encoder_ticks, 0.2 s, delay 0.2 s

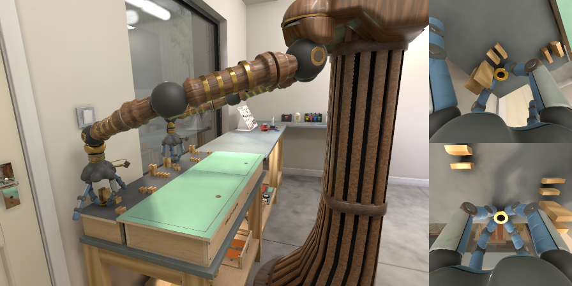R joints 20 74 -94 45 80 -76 -17, 879 -204 19, 0 -1 -100, 72 70 0, 31, tips 0 -25 179, 26 0 178, 0 26 178, -25 0 178. L joints 38 77 -102 51 87 -72 19, 843 418 18, 0 -1 -100, -100 -8 0, 31, tips 0 26 178, 135 0 166, 0 -25 178, -135 0 166. Torso joints 398. Base. Camera 79 1082 452, 36 -91 -22, -93 -36 -3
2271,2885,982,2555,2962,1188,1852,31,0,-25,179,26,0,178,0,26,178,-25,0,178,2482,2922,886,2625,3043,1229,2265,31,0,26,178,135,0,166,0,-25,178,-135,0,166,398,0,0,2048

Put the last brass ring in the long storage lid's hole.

2291,2904,982,2599,2966,1169,1873,16,0,-21,177,23,0,176,0,21,176,-21,0,177,2489,2929,880,2634,3049,1229,2265,16,0,21,176,124,0,173,0,-19,176,-124,0,173,398,0,0,2048
